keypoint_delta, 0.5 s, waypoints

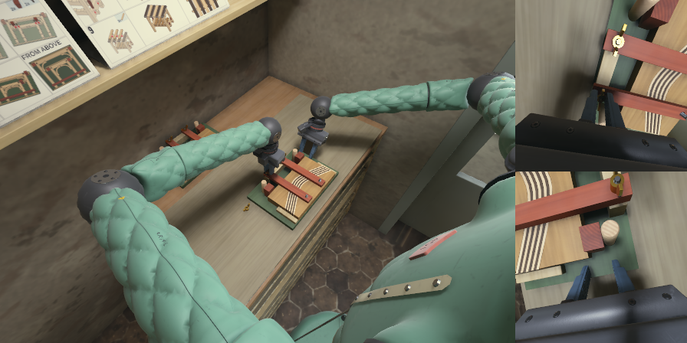R 160 869 742, -24 93 -29, -77 0 64, 40. L 2 819 624, 0 100 0, 79 0 -61, 15. Base. Camera 914, -4 80 60, 100 5 0

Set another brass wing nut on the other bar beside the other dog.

R500511499504500498497500504 L499504501525499479476499519 B500500500
